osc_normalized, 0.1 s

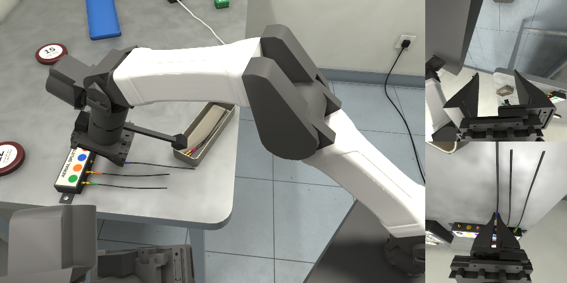R 570 -117 17, 33 18 -93, -54 84 -3, 5. L 272 23 119, -1 -54 -84, 74 56 -37, 75. Camera 201 34 559, 39 -46 -80, -76 -65 1

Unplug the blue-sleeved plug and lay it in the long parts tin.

[-0.007, -0.003, 0.002, -0.003, 0.007, 0.000, 1.00, 0.000, 0.000, 0.000, 0.000, 0.000, 0.000, -1.00]
